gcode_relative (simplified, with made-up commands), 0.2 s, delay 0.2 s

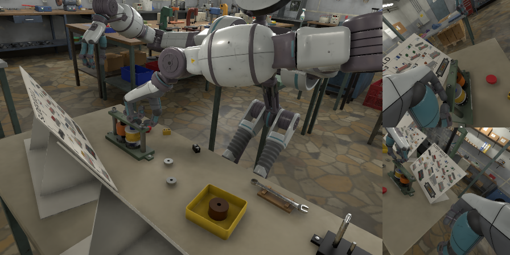R 573 -532 202, 0 0 -100, 94 35 0, 44, tips 21 26 153, 30 90 155, 6 90 154. L 690 -68 114, 1 1 -100, -50 87 0, 0, tips 23 -43 133, 27 -72 135, 9 -55 79. Base. Camera 1152 532 514, -67 -57 -47, -67 74 7

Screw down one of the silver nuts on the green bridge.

T2 G91 G1 X0.4 Y-1.9 Z-0.7 A-0.1 B0.0 C-14.8 S0.0
